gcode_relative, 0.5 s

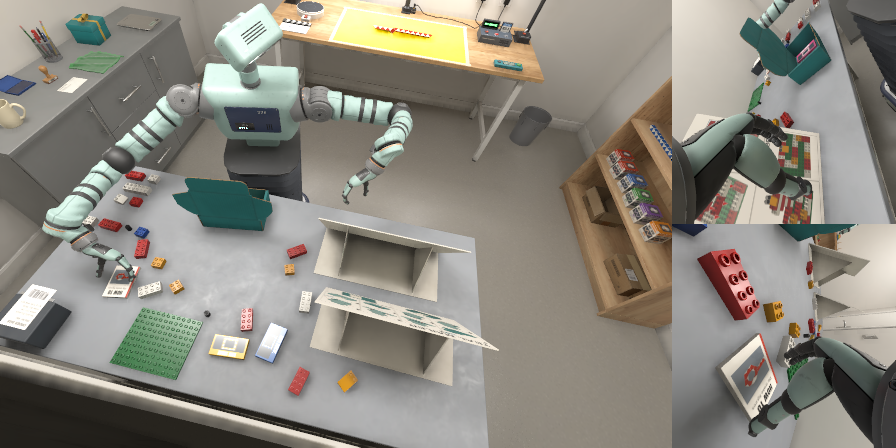R 658 -391 843, 53 -4 -85, 8 100 0, 81, tips 13 -11 103, 17 89 104, 3 89 105. L 430 360 955, 13 5 -99, -40 92 -1, 60, tips 13 -3 105, 17 -76 105, 4 -76 105. Base. Camera 1089 201 1741, -57 9 -82, 5 100 7

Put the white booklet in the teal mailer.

T1 G91 G1 X-0.5 Y0.1 Z-28.1
T2 G91 G1 X0.0 Y0.0 Z0.0 A0.0 B0.0 C0.0 S59.8
